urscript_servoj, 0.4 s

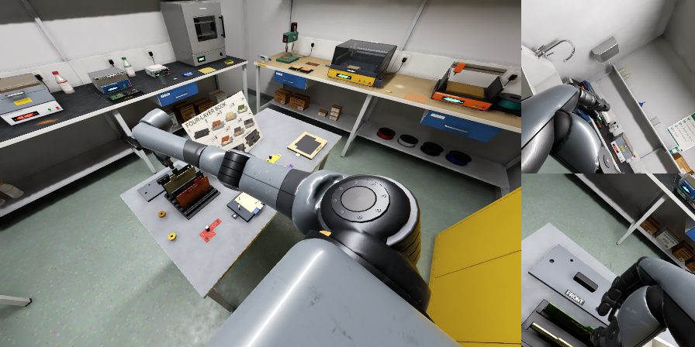R joints 63 15 -29 41 34 -70 17, 762 -142 150, -21 -2 -98, 97 12 -21, 13, tips 17 22 124, 24 51 121, 6 52 120, -13 38 61. L joints -28 12 70 122 -70 54 -142, 298 521 450, 83 -53 15, -54 -84 1, 96, tips 17 13 122, 29 -106 123, 6 -107 125, -18 -107 121. Torso joints 760. Base. Head -44 47. Camera 108 -55 664, 49 -47 -73, -69 -72 0
servoj([1.1075, 0.2550, -0.5098, 0.7104, 0.5971, -1.2213, 0.2991]) # right
rq_move(220) # right
set_thumb([0.017, 0.022, 0.124]) # right
set_index([0.024, 0.051, 0.121]) # right
set_middle([0.006, 0.052, 0.120]) # right
set_ring([-0.013, 0.038, 0.061]) # right
servoj([-0.4861, 0.2033, 1.2225, 2.1312, -1.2189, 0.9500, -2.4773]) # left
rq_move(0) # left
set_thumb([0.017, 0.013, 0.122]) # left
set_index([0.029, -0.106, 0.123]) # left
set_middle([0.006, -0.107, 0.125]) # left
set_ring([-0.018, -0.107, 0.121]) # left
set_torso([0.760])
set_base([0.000, 0.000, 0.0000])
set_head([-0.7681, 0.8228])

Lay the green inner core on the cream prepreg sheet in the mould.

rq_move(236) # right
set_thumb([0.017, 0.019, 0.124]) # right
set_index([0.023, 0.041, 0.115]) # right
set_middle([0.006, 0.044, 0.114]) # right
set_ring([-0.013, 0.038, 0.060]) # right
set_base([0.000, 0.000, 0.0004])
